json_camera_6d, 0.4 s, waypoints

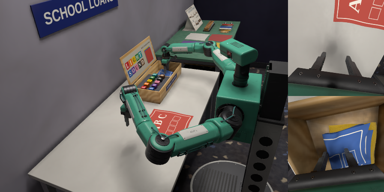R 198 -222 2108, 7 86 51, -41 49 -77, 50. L -59 159 1309, 7 86 51, 91 16 -38, 60. Base. Camera 961, -7 -85 -52
{"right": {"position": [0.198, -0.222, 2.108], "rotation": [0.909, 0.158, -0.386, -0.412, 0.492, -0.767], "gripper": 0.050}, "left": {"position": [-0.059, 0.159, 1.309], "rotation": [0.409, -0.489, 0.770, 0.910, 0.157, -0.384], "gripper": 0.060}, "base": [0.000, 0.000, 0.000]}

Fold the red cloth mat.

{"right": {"position": [0.201, -0.228, 2.114], "rotation": [0.909, 0.158, -0.386, -0.411, 0.493, -0.767], "gripper": 0.050}, "left": {"position": [-0.059, 0.159, 1.309], "rotation": [0.409, -0.490, 0.770, 0.910, 0.157, -0.384], "gripper": 0.060}, "base": [0.000, 0.000, 0.000]}
